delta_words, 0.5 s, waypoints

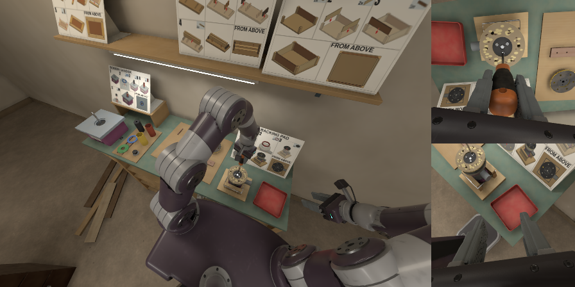R 383 599 171, -29 82 49, 87 1 50, 50. L 138 650 395, 1 100 1, -76 0 65, 33. Base. Camera 975, 0 80 61, 100 0 0

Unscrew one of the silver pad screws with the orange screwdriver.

R right 0 L down 1 ccw 63 tipright 1 close 33 B500500500
